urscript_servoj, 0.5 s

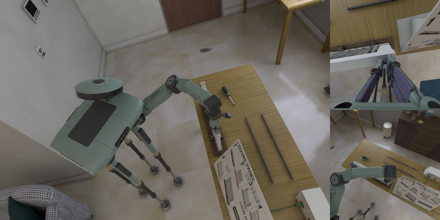R joints 41 116 80 72 67 107 -56, 305 -552 1067, 0 0 -100, -90 -45 0, 8. Torso joints 617. Base. Camera -238 -848 2170, 40 47 -79, 47 -84 -26
servoj([0.7228, 2.0171, 1.3901, 1.2612, 1.1780, 1.8605, -0.9750])
rq_move(239)
set_torso([0.617])
set_base([0.000, 0.000, 0.0000])

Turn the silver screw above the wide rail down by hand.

servoj([0.7239, 2.0500, 1.4349, 1.2582, 1.1392, 1.8295, -1.3608])
rq_move(254)
set_base([0.000, 0.000, -0.0001])
